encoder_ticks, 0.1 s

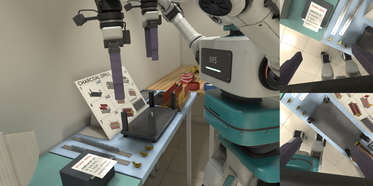R joints 155 41 -113 105 -39 100 -121, 325 -183 1199, 0 0 -100, 0 -100 0, 128. L joints 127 17 -104 75 125 -97 56, 474 75 1142, 0 0 -100, 0 -100 0, 128. Torso joints 346. Base. Camera 466 607 1279, -9 -95 -29, -99 12 -8
3807,2510,759,3247,1599,3185,674,128,3498,2237,863,2897,3471,939,2685,128,346,0,0,2048

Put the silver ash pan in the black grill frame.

3807,2508,759,3246,1600,3185,674,128,3498,2237,863,2898,3470,940,2685,128,346,0,0,1975
